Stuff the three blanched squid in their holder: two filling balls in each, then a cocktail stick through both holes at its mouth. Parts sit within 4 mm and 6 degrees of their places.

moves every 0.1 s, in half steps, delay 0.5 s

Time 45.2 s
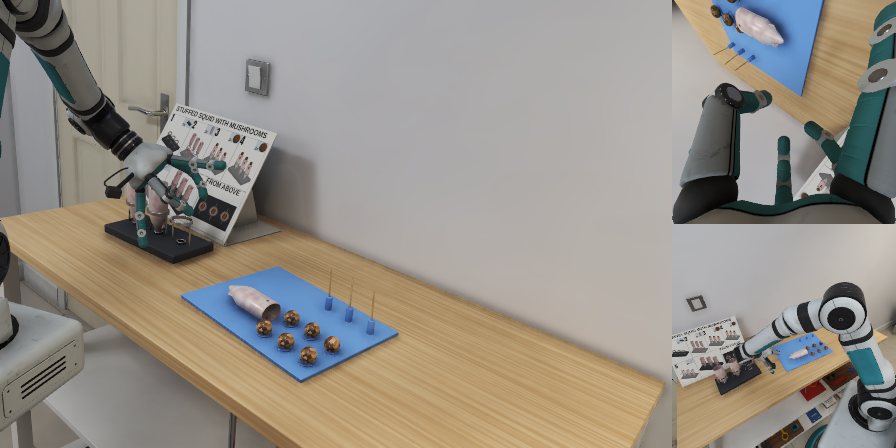C520 R442597524571570492505506600057t500464647i612463629m521529646r478530646l388464630e395498444

R550514462505526527500
R550516462507528528500
R550520462508528526500
R550522460508528524500
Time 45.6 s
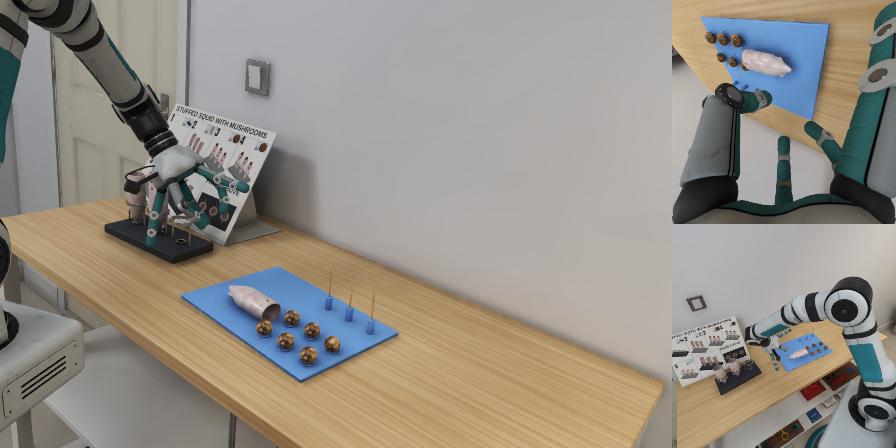C520 R451600516554582482522507597057t500464647i612463629m521529646r478530646l388464630e401497441

R551522463510526525500
R551524463513526524500
R550524462513528524500
R549526463513528524500
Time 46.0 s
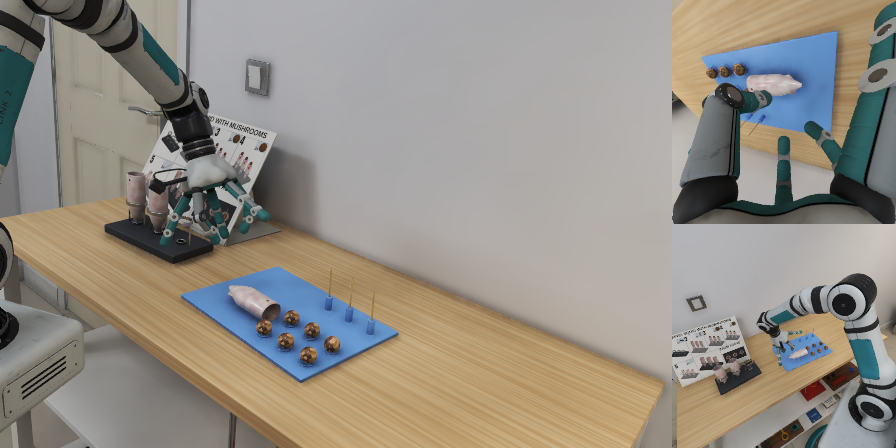C520 R463605507529593477542509590057t500464647i612463629m521529646r478530646l388464630e408497440

R545530466514526522500
R535530473514522518500
R523528480512518517500
R513520486508512511500
